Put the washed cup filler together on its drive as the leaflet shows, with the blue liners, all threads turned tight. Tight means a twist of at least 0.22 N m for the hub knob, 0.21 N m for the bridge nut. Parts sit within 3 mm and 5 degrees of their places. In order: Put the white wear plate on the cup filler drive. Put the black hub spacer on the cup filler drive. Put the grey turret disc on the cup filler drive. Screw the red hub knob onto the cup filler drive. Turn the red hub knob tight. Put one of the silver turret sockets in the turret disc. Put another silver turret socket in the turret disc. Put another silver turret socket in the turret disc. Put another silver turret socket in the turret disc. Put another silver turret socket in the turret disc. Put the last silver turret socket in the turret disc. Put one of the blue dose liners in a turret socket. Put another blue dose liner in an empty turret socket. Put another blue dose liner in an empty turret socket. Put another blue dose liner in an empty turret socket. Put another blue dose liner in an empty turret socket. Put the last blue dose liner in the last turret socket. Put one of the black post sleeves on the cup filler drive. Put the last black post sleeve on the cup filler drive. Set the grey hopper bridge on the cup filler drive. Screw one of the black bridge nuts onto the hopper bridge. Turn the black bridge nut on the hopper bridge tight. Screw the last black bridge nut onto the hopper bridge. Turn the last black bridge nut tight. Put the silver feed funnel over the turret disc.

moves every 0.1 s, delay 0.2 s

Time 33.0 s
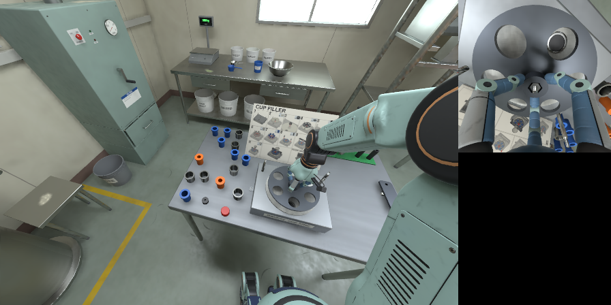C549 R571643331499600500402499520037t500474645i524514646m477513645e559518271

hold
hold
hold
R500498499
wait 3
R500499500t500511496i484490493m516492493
R500498500t500499500i499500500m501500500
Rt500498500i502501500m498501500
R500497500t500496500i503502500m497502500
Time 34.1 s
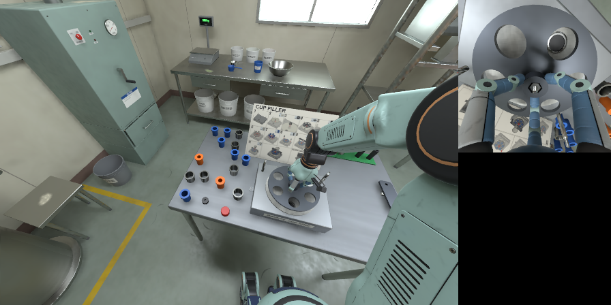C549 R571643331499600500402499520039t500473645i525514646m476514646e559517271

R500494500t500493500i506504500m493504500
R499489499t500492501i507504500m493504500
R494483498500499500500i505503500
R486478496500498500500i502501500
R470484492500496500500
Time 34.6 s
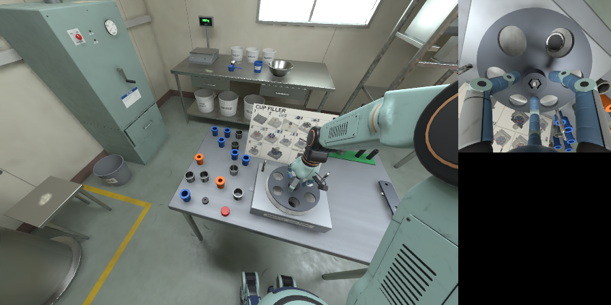C549 R570638331499600500402499520057t500464646i532519646m469518646e558516268

R456493488499495500500
R451501488499495500500m500500501
R450506487500495500500
R449508487500495500500
R449508487500494501500
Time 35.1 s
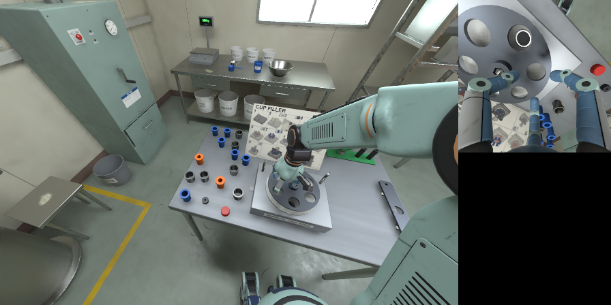C549 R550635326500600500401500512058t500463646i532519646m468519646e553513262

R449509487500494501500
R450510488500495501500
R450513488500495501500
R452517488499495501500
R455523489500494501500
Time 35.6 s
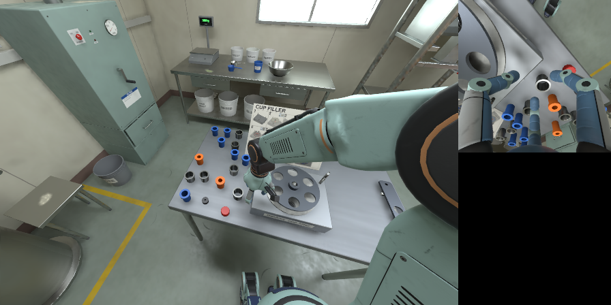C549 R520640319501600500400501501058t500463646i532519646m468519647e544514263

R458530490500494501500
R465535492500495501500
R472536494500496501500
R481531495500496501500
R489522497500497501500
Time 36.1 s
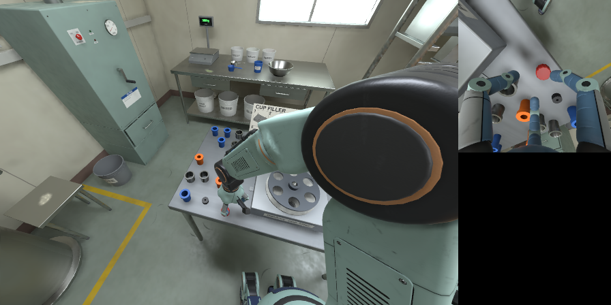C549 R501655314501600500400501492058t500463646i532519646m468519647e533520271

R496511499
R499504500
hold
hold
R499505501
R499511501
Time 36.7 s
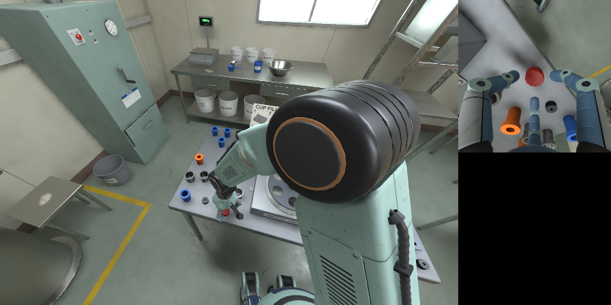C549 R496663313500600500401500489058t500463646i532519646m468519647e527525277

R499515501
R499516501
R500514501
R500510500
hold
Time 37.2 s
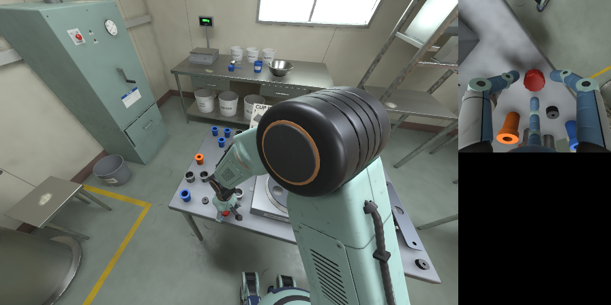C549 R496668313500600500401500489058t500463646i532519646m468519647e524529281

R500501500
hold
hold
Rt500511500i490494500m511494500
hold
Rt500512500i490494500m511493500
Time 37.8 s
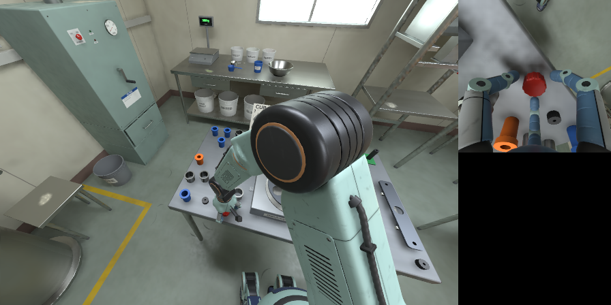C549 R496671313500600500401500489058t500463646i532519646m468519647e523531282

Rt500501500i498499500m503498499
Rt500504498i494497498m506496497
Rt500508496i489494495m511494494
Rt500511496i486492494m513493494
Rt500507498i492495496m508496497
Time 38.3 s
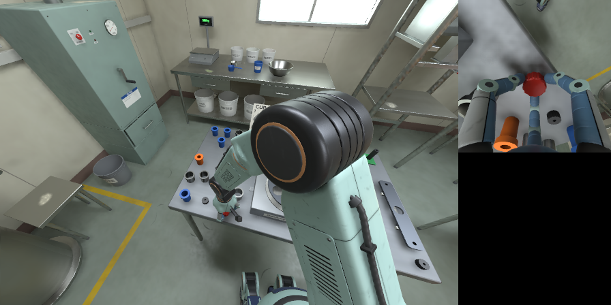C549 R496671313500600500401500489036t500473646i523513647m478512647e523531282

R500497500
R501491500500499500500
R503482500500496500500
R508473501500492500500
R517467504500489500500
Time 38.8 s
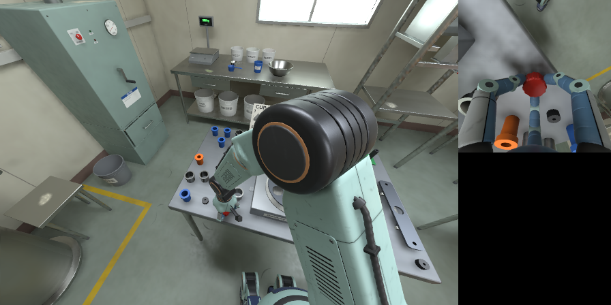C549 R496669313500600500401500488034t500475646i523513646m479512646e524530281

R528467507500487500500
R536469509500485499500i491494497m508495497
R541474510500484499500t500508497i490493496m509494496
R544478511499484499500t500509496i488492495m511493495
R546480511499484499500t500510496
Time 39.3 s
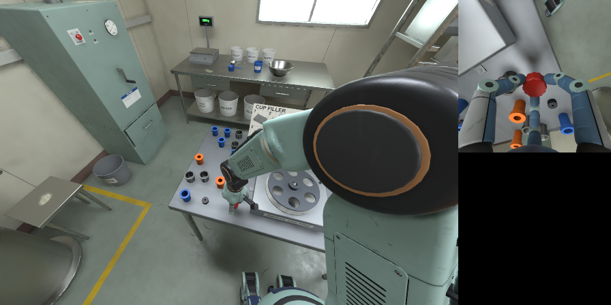C549 R508653316500600501405500468034t500475646i523513646m479512646e536519272

R545481511500485500500
R546481511500485499500
R547481512500484499500
R546482512500484499500
R546482512500484499500
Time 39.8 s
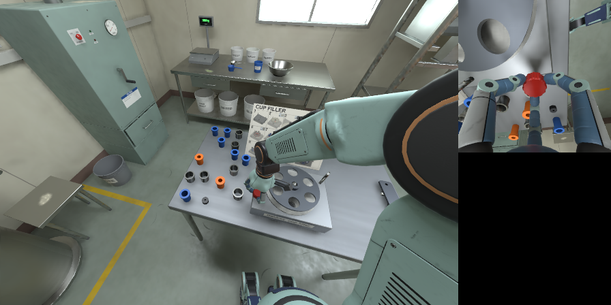C549 R535641322499600500420499439034t500475646i522513646m480512646e549513264

R547484512500485499500
R547488512500485499500
R544492511500486499500
R537497510500488499500
R528502508500491499500
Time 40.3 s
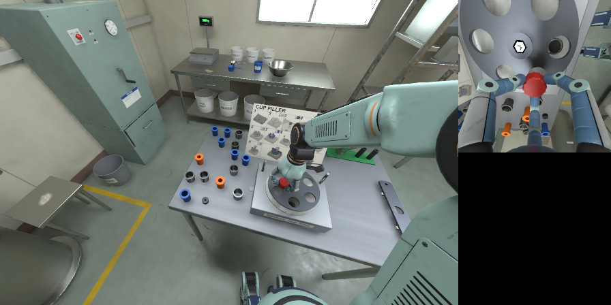C549 R557633328499600500439499421034t500475646i522513646m480512646e555513262

R516504504500494499500
R506502502
R501500500
hold
hold
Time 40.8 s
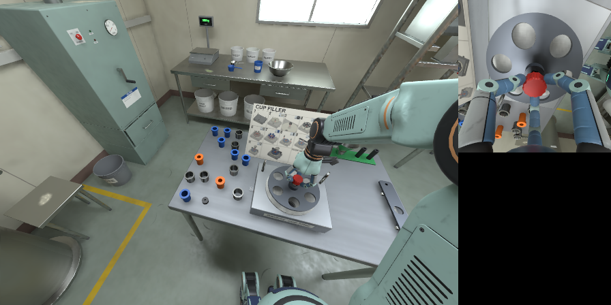C549 R570633331500600500451500413034t500475646i522513646m480512646e558514265

R500502500500500499500
R499504500500500498500
R499506500
R500506500
R500506500
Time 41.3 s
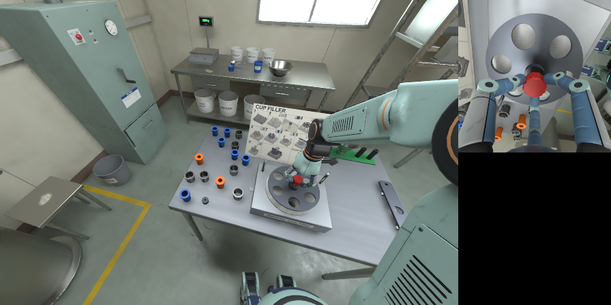C549 R570634331501600500451500413034t500475646i522513646m480512646e558514265

R500506500
R500506500
R500505500
R500503500
hold
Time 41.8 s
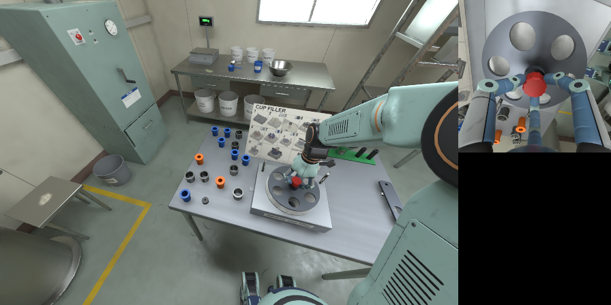C549 R570638331502600500451501413034t500475646i522513646m480512646e558515268

hold
R501502499500500501500
R502503499500504502500
R501503499500523502500
R501502499500543501500
R501502499500552500500
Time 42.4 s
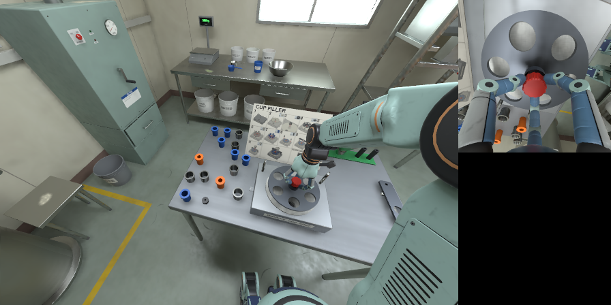C549 R570638331500600500449500414033t500475646i522513646m480512646e559515268

R501502499499554500500
R501502499499555501500
R501502499500555500500
R500502499500555500500i488491495m510492496
R500502499500556500500
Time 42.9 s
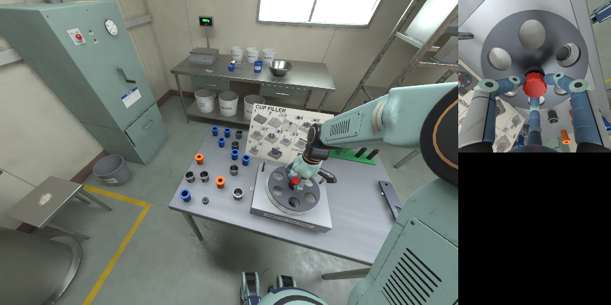C549 R571638331500600500401500488033t500475645i522513646m479512646e559516268

R500502499500556500500
R500502499500555500500
R500502499500555501500
R500502499500554501500
R500502499499554500500
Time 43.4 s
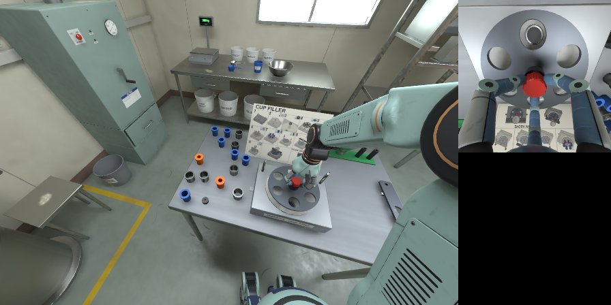C549 R570638331500600501438500578033t500475645i522513646m479512646e558515268

R500502499499555500500
R500502499500555500500
R500502499500555500500
R500502499500555500500
R500502500500555500500
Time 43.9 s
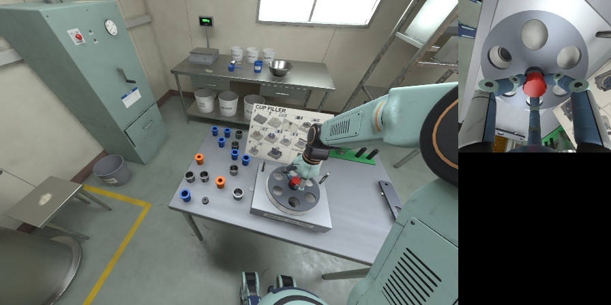C549 R571638331500600500534500594033t500475645i522513646m480512646e559516268

R499502500500555500500
R499502500500555500500
R500502500500555500500
R500502500500554500500
R500502500500555500500
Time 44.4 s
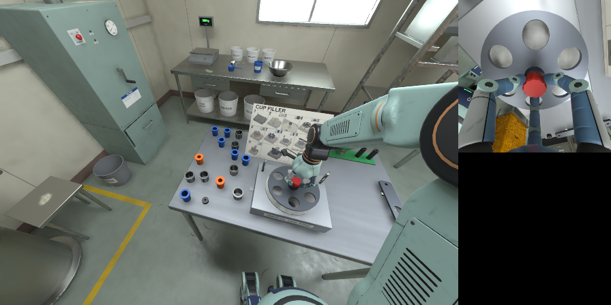C548 R571638331500600500598500520033t500475645i522513646m480512646e558516268

R500502500500556500500
R500502500500555500500
R500502500500555500500
R500502500500555500500
R500502500500552500500
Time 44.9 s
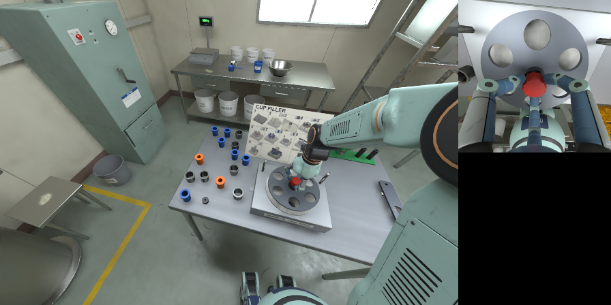C548 R571638331500600500569500428033t500475646i522512646m479512646e559516268

R501502500500533500500
hold
hold
hold
Rt500505498i494495497m505497498
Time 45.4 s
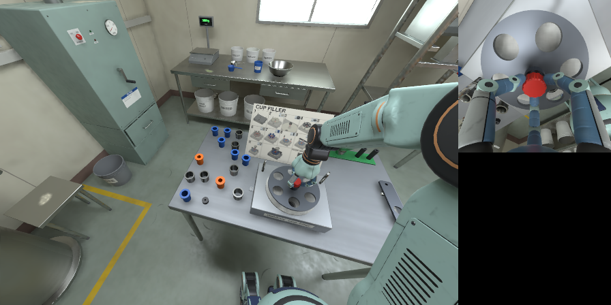C548 R571638331500600500507500400033t500475646i522512646m479511646e559515268

Rt500501500i499500500m501500500
Rt500498500i502501500m498501500
Rt500496500i504502500m497502500
Rt500496500i504502500m497502500
hold
Rm497502500
Rt500499500i501501500m497502500
R499500500500488500500t500498500i501501500
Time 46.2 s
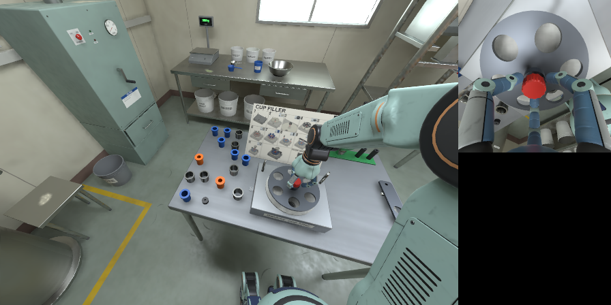C549 R571638331500600500507500400044t500470646i526515646m475514646e559516268

R499500500500466500500t500498501i501501501
R500500500500451500500
R500500500500446500500
R500500500500445500500i501500500
R500500500500445500500
